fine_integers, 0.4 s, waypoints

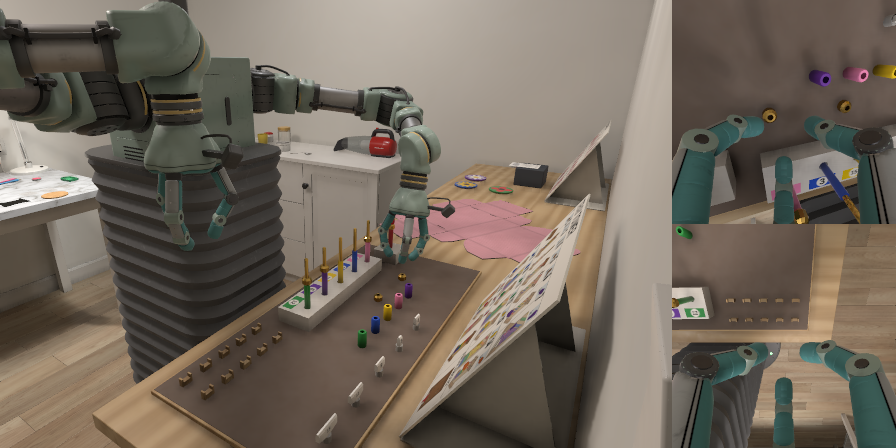R 387 -294 1059, 1 0 -100, -50 -87 0, 35, tips 0 -26 146, 22 13 146, -23 13 146. L 497 167 876, 0 -26 -97, 46 -86 23, 44, tips 0 30 147, 25 -15 147, -26 -15 146. Base. Camera 846 -640 1274, -51 78 -35, 84 54 0
38719,-29384,105860,30350,-8097,119,3531,0,-2558,14620,2200,1284,14643,-2253,1278,14645,49720,16690,87550,28049,6873,-905,4377,0,3029,14711,2548,-1547,14702,-2552,-1491,14627,0,0,0

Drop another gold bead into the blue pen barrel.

38722,-29391,105858,30357,-8099,123,3494,0,-2518,14620,2180,1261,14645,-2244,1235,14652,49544,16490,85819,29046,11968,-4,4372,0,3045,14705,2543,-1534,14707,-2526,-1465,14617,-4,0,0
